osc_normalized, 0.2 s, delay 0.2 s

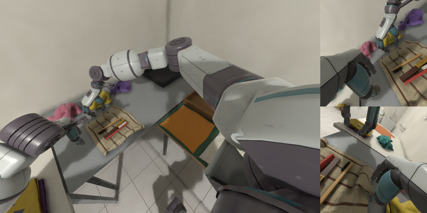R 789 -81 861, 0 0 -100, 4 100 0, 40, tips 21 27 153, 30 88 155, 6 88 154. L 619 56 936, 1 0 -100, -100 0 -1, 40, tips 21 -27 153, 30 -88 155, 6 -88 154. Base. Head -45 48. Camera 186 -56 1406, 47 -47 -74, -71 -71 0

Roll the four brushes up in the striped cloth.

[-0.004, -0.001, -0.032, 0.000, 0.000, 0.000, 0.33, 0.000, 0.000, 0.000, 0.000, 0.000, 0.000, 0.000, 0.000, 0.000, 0.000, 0.000, 0.000, 0.000, 0.000, 0.000, 0.32, 0.000, 0.000, 0.000, 0.000, 0.000, 0.000, 0.000, 0.000, 0.000, 0.000, 0.000, 0.000, 0.000, 0.000]
